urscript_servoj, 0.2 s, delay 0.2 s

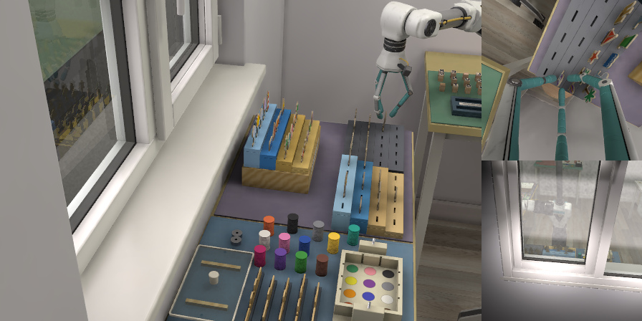R joints 143 65 -99 126 111 -98 56, 557 -282 57, 0 0 -100, 99 10 0, 27, tips 0 -20 199, 17 10 200, -17 10 200. Torso joints 96. Base. Camera 453 1395 937, 26 -80 -54, -95 -31 0
servoj([2.5027, 1.1365, -1.7237, 2.1975, 1.9447, -1.7136, 0.9695])
rq_move(216)
set_thumb([0.000, -0.020, 0.199])
set_index([0.017, 0.010, 0.200])
set_middle([-0.017, 0.010, 0.200])
set_torso([0.096])
set_base([0.000, 0.000, 0.0000])

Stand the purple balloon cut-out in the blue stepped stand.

servoj([2.4853, 1.1433, -1.7291, 2.2073, 1.9286, -1.6996, 0.9698])
set_base([0.000, 0.000, -0.0002])
